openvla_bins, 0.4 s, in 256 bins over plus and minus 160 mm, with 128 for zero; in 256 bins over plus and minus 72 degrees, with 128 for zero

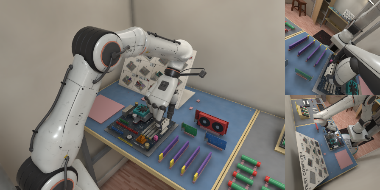R 92 114 888, 4 83 55, -61 46 -65, 29, tips 21 31 177, 21 100 178, 9 64 89, -15 60 79, -31 60 72. Base. Camera 667, -4 -83 -56

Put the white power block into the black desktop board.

128 134 132 128 129 129 27 127 129 128 128 128 128 128 128 128 128 128 128 128 128 128 128 128 128
